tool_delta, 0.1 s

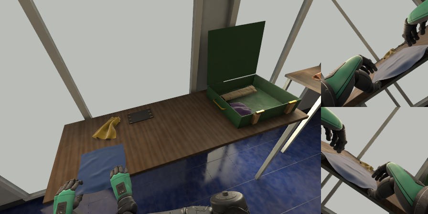R -256 677 333, -30 68 66, -29 -73 62, 35, tips 15 19 125, 21 70 125, 4 69 126, -12 70 122, -28 66 109. L -415 677 285, -11 69 72, 11 73 -68, 33, tips 15 -21 124, 21 -68 125, 4 -70 126, -13 -71 122, -27 -71 109. Base. Camera 700, -5 63 77, 100 8 0

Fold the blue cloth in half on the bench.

R500496499500500500490t500506500i500495500m500494500r500495500l500495500 L500504499500500500492t500496500i500505500m500505500r500506500l500505500 B500500500
